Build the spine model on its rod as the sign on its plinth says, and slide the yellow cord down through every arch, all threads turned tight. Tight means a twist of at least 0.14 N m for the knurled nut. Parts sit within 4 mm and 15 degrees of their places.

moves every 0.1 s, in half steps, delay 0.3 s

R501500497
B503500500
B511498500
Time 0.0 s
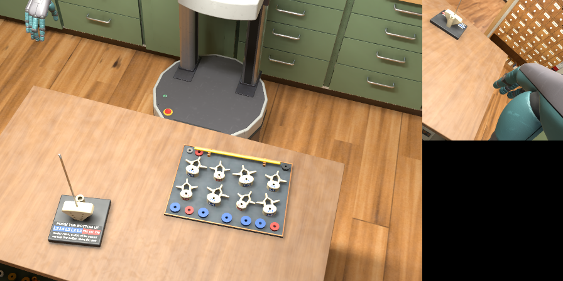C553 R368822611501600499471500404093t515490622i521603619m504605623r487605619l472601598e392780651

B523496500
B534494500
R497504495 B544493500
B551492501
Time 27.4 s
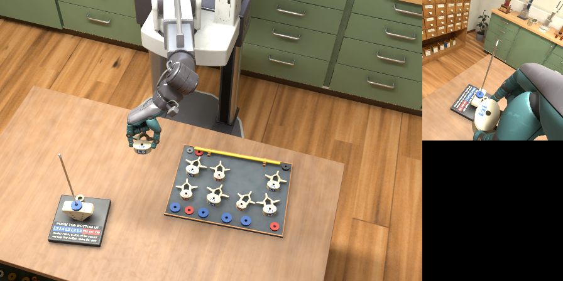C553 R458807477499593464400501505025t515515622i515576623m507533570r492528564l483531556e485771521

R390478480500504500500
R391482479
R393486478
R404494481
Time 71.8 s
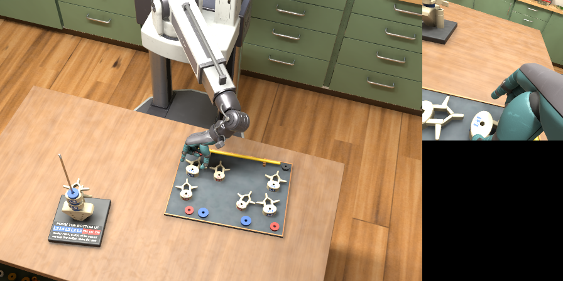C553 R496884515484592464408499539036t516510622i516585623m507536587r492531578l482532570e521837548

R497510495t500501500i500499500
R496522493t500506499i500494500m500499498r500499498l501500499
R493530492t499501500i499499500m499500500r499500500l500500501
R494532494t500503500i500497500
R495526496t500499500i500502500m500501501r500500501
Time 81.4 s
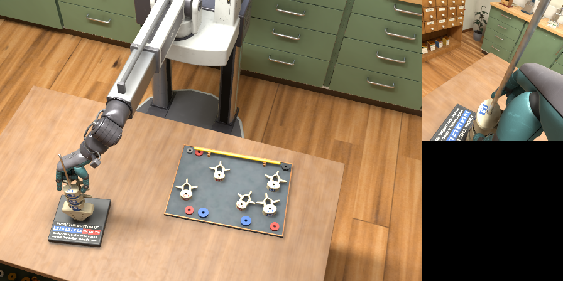C553 R405853467496593463400498506033t515511622i515584623m506535581r492529573l482531566e441810512

R499476523
R509478541m500500502
R528488553
R557502548
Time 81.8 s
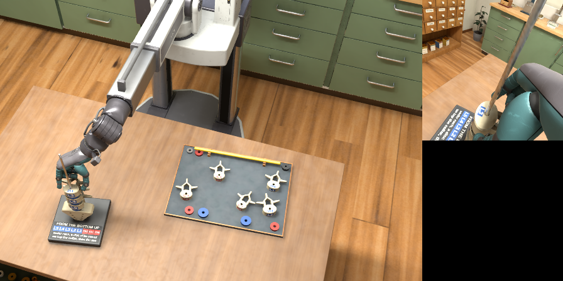C553 R405850469496593463400498506033t515512622i515584623m506536585r491531577l482532570e441808512

R587512529
R605518512502498499500
R609520502502494499500
R609522498502490499500
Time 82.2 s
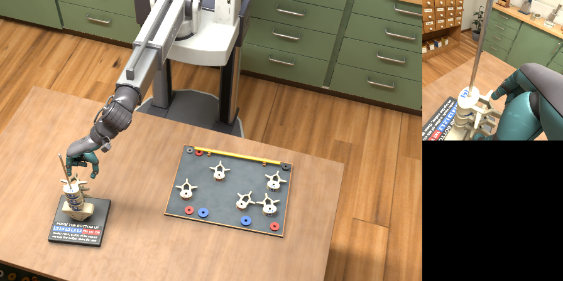C553 R414848478496593463400498506033t515512622i515584623m506536587r491531578l481532570e447806522

R610522495502488499500
R609520494502488499500
R608520492501488497500
R605524491501486497500
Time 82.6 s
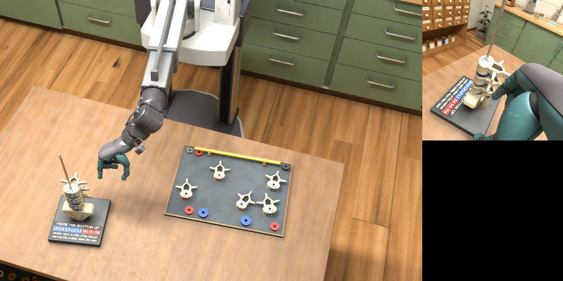C553 R437853479498593464400498501033t515512622i515584623m506536587r491531578l481532570e465810525

R605526491502484496500
R605528491503484498500
R604534494502486499500
R602540493501486497500
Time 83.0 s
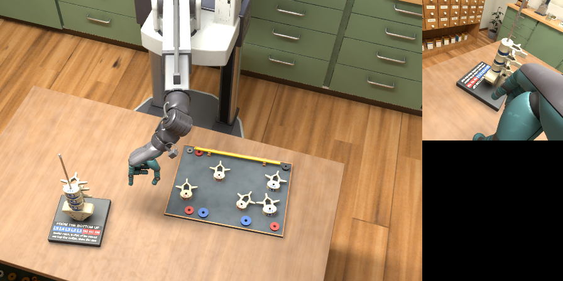C553 R461858477501593464400498492033t515512622i515584623m506536587r491531578l481532570e483814525

R600546494501486497500
R594556495501488497500
R588564496501490497500
R574568497502492499500
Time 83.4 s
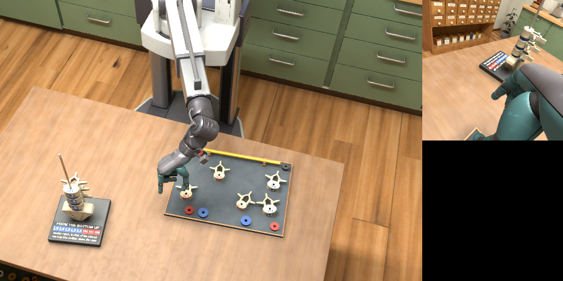C553 R483865475506594466402499482033t515512622i515584623m506536587r491531578l481532570e500819525

R556566498
R537556500
R521542500
R511526499
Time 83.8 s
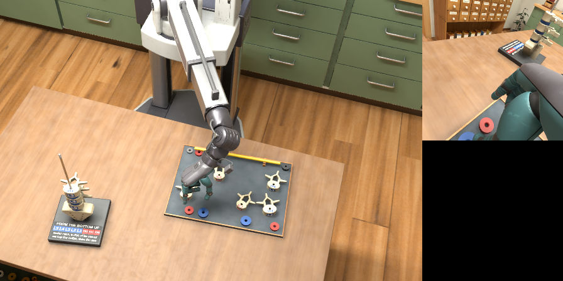C553 R501879474508594467403499475033t515512622i515584623m506536587r491531578l481532570e514830525

R502512499
hold
hold
R497500499t500503500i500496500
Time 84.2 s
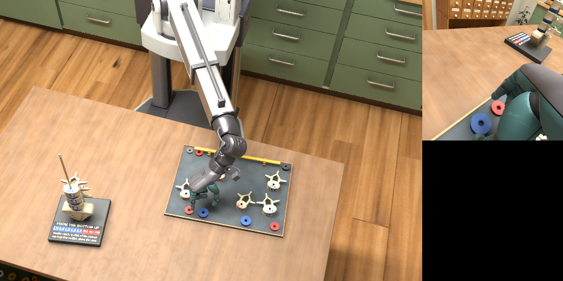C553 R505887474508594467403499475033t515512622i515584623m506536587r491531578l481532570e519838525

R497502499t500505500i500495500
Ri500495500
R497502499i500495500
hold
R499504498t500501500
